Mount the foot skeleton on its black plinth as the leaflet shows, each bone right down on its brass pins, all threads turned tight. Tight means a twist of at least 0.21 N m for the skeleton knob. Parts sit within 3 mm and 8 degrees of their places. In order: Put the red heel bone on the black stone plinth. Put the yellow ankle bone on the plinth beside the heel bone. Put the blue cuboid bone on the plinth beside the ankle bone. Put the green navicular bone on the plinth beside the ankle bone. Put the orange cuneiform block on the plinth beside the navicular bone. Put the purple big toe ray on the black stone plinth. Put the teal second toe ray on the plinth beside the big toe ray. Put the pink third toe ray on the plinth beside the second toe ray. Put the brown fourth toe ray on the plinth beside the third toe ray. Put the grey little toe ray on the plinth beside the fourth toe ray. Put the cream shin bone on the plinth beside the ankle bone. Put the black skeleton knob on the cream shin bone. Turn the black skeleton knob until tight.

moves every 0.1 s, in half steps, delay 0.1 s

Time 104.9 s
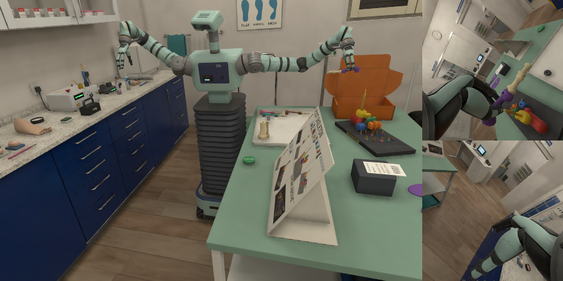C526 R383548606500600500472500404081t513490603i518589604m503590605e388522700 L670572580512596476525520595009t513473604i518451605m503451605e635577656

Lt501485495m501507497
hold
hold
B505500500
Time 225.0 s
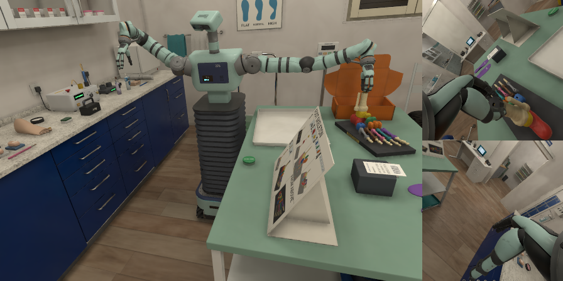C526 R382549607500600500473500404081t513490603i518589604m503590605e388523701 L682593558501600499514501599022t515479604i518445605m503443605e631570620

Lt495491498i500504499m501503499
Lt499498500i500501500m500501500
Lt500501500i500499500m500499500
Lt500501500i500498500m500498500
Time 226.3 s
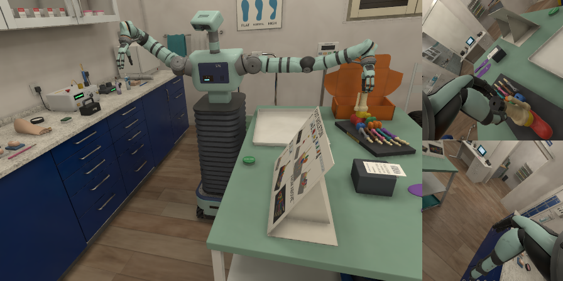C526 R383549607500600500473500404081t513490603i518589604m503590605e388523701 L683593558500600499514501599036t513485605i518437605m503437606e631569620

L500496502500462500500
L498496502500434500500
L498494502498414502500
L498496502498406502500
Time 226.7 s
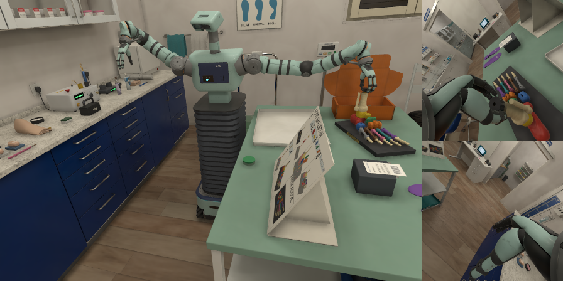C526 R383548607500600500473500404081t513490603i518589604m503590605e388523701 L683593558501600500469500595036t513485605i518437605m503437606e633578630

L498496500498402502500
L500496500498400502500e503490505
L500496500500400500500
L500496498500400500500
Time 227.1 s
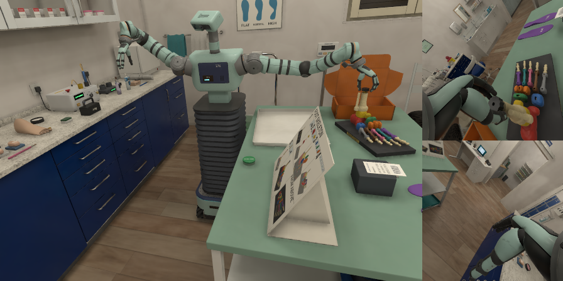C526 R383549607500600500473500404081t513490603i518589604m503590605e388523701 L683593558500600500417500556036t513485605i518437605m503437606e634578633

L500496498498402502500
L500496500498404502500
L500496502500410500500
L503492505498416500500t500497500i500502501m500503500
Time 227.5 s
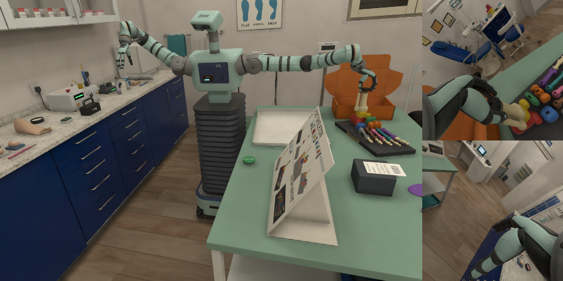C526 R383549607500600500473500404081t513490603i518589604m503590605e388523701 L683593557499600500401499485036t513485605i518437605m503436606e632568623

L505492507498422500500t500494500i500504501m500506500
L503494505500432498500t500494500i500505500
L498496502500458498500t500494500i500507500m500506500
L494496501500484498500t500499500i500507500m500506500
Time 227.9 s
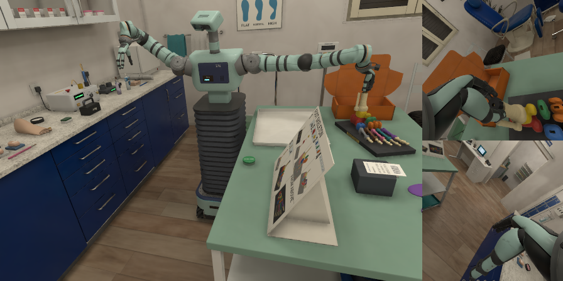C526 R383548607500600500473500404081t513490603i518589604m503590605e388523701 L684592558500600499423499436028t513481605i518441606m503441606e624563605

L498498502i500506499m500501499
L498498502500502500500t500494498i500504498m500504498
L498498500500524500500t501487497i499506498m500505498
L496498499500550500500t501482495i499509497m500507498e540506575
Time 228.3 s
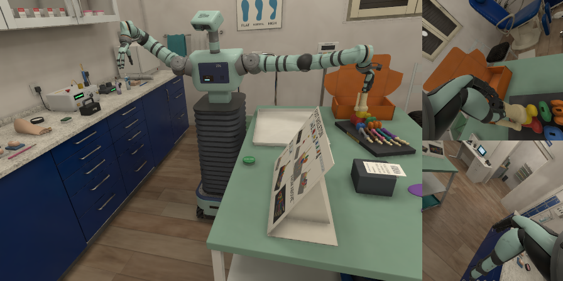C526 R383548607500600500473500404081t513490603i518589604m503590605e388522701 L684593558500600499424500435025t513480605i518444605m503441606e622563602

L494498501500572500500e547514591
L494498501500586502500i500510497e539526591
L496498501500592502500t500486496m501508497
L495498503500596502500
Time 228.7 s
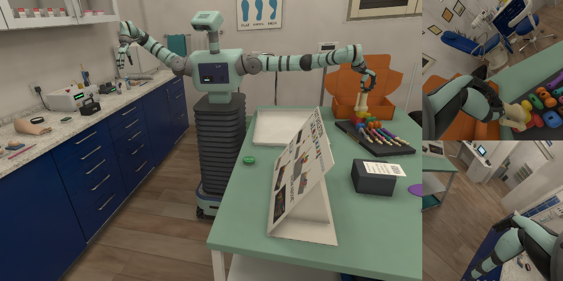C526 R383548607500600500473500404081t513490603i518589604m503590605e388523701 L683593557500600500401500487022t514478604i518445605m503441606e631566619

L497496503498598500500
L499496504498598500500
L499496506500600500500
L501496506500600500500
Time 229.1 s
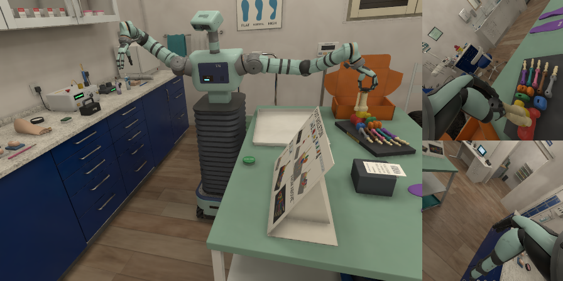C526 R383549607500600500473500404081t513490603i518589604m503590605e388523701 L682593557500600500418500558021t515479604i519447605m503442605e634576632

L501496504498600500500
L503496505498600500500t497485496i499507498m500506498
L503496505500594500500
L503496503500582500500t494484496m500505499
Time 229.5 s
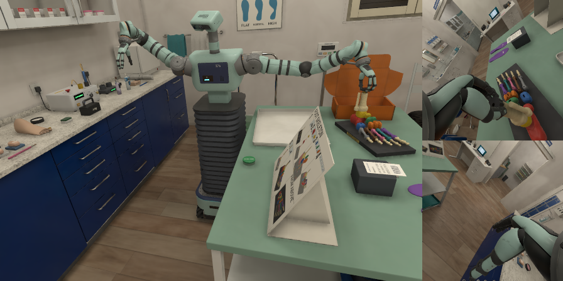C526 R382549607500600500473500404081t513490603i518589604m503590605e388523701 L682593558500600500480500598021t517479604i519446605m503444605e633578630

L503496503498556500500
L503496503498524500500
L504496501500506500500t492484496m501505498
hold
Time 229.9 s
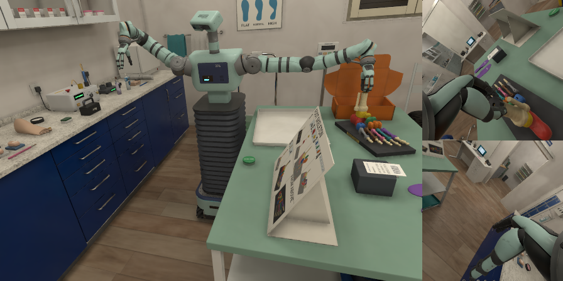C526 R382549607500600500473500404081t513490603i518589604m503590605e388523701 L682593558500600499514501599021t517479605i519446605m503444606e631569621

hold
L503498503
Lt491484495
L504498501
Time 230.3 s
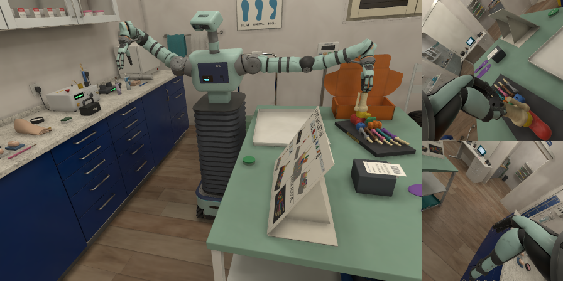C526 R382549607500600500473500404081t513490603i518589604m503590605e388523701 L682593558500600499514501599022t516479605i519446605m504443606e632569621

hold
Lt495491498i499505499m500504499
Lt500498500i500501500m500501500
L506498499500500500500t501501500i500499500m500499500
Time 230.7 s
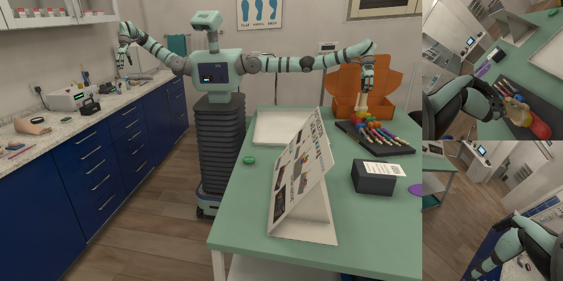C526 R382549607500600500473500404081t513490603i518589604m503590605e388523701 L682593558500600499514501599022t515479605i519446605m503443606e632569621

Lt500501500i500499500m500498500
Lt499501500i500498500m500497500
Lt499502500i500498500m500497500
Lt497505499i500493499m500495499
